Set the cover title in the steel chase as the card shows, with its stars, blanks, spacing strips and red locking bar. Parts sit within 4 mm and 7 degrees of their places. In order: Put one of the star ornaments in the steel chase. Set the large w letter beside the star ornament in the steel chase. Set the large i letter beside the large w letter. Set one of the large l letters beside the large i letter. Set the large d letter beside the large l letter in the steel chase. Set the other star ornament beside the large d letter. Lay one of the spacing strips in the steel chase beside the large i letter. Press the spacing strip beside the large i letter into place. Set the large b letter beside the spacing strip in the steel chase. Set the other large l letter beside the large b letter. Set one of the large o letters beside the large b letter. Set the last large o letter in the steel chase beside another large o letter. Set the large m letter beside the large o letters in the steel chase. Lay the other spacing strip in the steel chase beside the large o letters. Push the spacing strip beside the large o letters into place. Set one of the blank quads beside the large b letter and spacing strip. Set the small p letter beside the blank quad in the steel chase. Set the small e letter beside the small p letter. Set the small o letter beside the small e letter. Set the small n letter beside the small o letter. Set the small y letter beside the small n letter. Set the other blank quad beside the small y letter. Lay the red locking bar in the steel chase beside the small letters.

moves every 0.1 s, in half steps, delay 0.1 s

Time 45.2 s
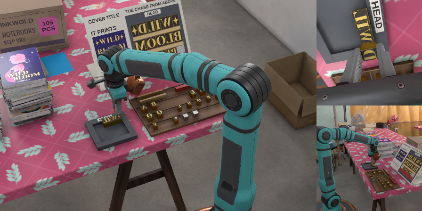C543 R456836607501600500459500591025

R417510456
R443508470
R467506481
R485502489
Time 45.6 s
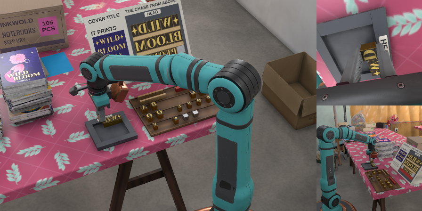C543 R443838601501600500459500591025

hold
hold
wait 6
R504510500
R504522500
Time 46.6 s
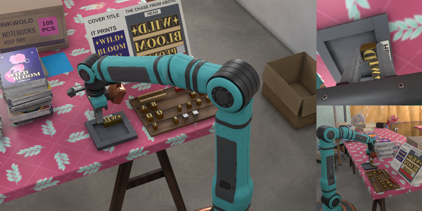C543 R442838600500600500459500591025

R504534500
R504536502
R504528502
R505518504
